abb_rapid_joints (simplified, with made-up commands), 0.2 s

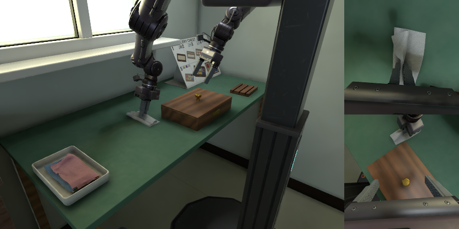R joints 11 80 -69 130 -16 -26 48, 274 -182 183, 27 38 -88, 82 -57 0, 110. L joints 40 -11 -69 29 -52 -62 97, 449 14 29, 5 33 -94, -13 -93 -34, 7. Torso joints 890. Base. Camera -196 668 482, 53 -72 -45, -81 -59 0
T_ROB_R: MoveAbsJ [11.0,80.2,-69.2,130.1,-16.4,-26.2,48.1], v10, fine, tool0;
T_ROB_R: g_MoveTo 110.0;
T_ROB_L: MoveAbsJ [40.5,-10.5,-68.8,28.6,-51.6,-62.2,96.6], v10, fine, tool0;
T_ROB_L: g_MoveTo 7.4;
Set_torso [889.8];
Set_base [0.0,0.0,0.0];

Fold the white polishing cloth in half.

T_ROB_L: MoveAbsJ [40.5,-10.6,-68.7,28.7,-51.8,-62.5,96.7], v10, fine, tool0;
T_ROB_L: g_MoveTo 19.2;
Set_base [-0.1,0.0,0.0];
